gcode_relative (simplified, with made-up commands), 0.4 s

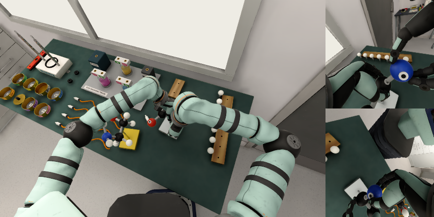R 412 -133 205, 59 3 -81, -70 52 -49, 29, tips 13 18 104, 18 61 105, 3 59 105. L 460 -129 148, -50 3 -87, -39 88 25, 32, tips 11 -17 104, 18 -62 105, 3 -63 106. Base. Camera 148 -155 850, 46 10 -88, -2 -99 -13

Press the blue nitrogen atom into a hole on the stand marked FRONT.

T1 G91 G1 X7.4 Y0.1 Z-8.7 A-1.1 B0.5 C-2.5 S10.9
T1 M100 (thumb) 3.7 21.9 -12.6
T1 M100 (index) -0.2 -14.3 -7.4
T1 M100 (middle) 0.5 -8.2 -3.4
T2 G91 G1 X-2.6 Y0.0 Z-0.5 A0.2 B0.6 C1.6 S15.5
T2 M100 (thumb) 3.4 -20.8 -12.3
T2 M100 (index) -0.2 14.4 -6.9
T2 M100 (middle) 0.3 7.8 -3.7
